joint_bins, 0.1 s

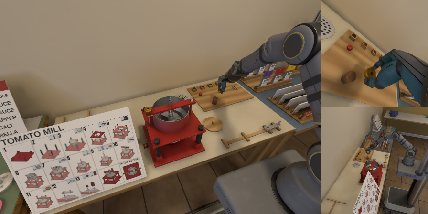R joints 14 48 -1 87 7 8 -7, 609 -136 876, 0 0 -100, 97 -25 0, 14, tips 13 20 104, 13 56 105, 6 37 53. Torso joints 590. Base. Camera 40 370 1409, 71 -18 -68, -30 -95 -6

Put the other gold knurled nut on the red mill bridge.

135 117 141 141 125 129 119 0 128 128 128 128 128 128 128 128 128 128 128 128 128
